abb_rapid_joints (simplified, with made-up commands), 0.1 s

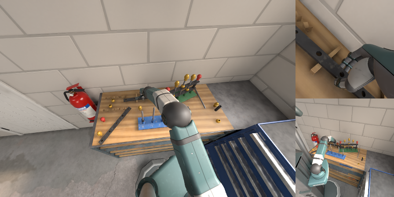R joints -72 59 72 12 6, 263 690 36, -5 2 -100, 38 92 0, 24, tips 15 25 124, 24 65 125, 6 64 125. Torso joints 651. Base. Head 53 54. Camera -17 232 763, 35 47 -81, 80 -60 0
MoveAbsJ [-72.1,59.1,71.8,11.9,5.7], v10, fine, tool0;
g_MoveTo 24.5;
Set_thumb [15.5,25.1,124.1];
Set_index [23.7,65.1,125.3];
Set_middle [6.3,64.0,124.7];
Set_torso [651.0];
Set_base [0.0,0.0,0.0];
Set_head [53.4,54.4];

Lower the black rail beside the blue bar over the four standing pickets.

MoveAbsJ [-72.1,57.3,72.4,13.0,5.6], v80, fine, tool0;
g_MoveTo 9.5;
Set_thumb [17.0,47.2,117.2];
Set_index [21.9,52.0,121.3];
Set_middle [5.7,54.1,120.7];
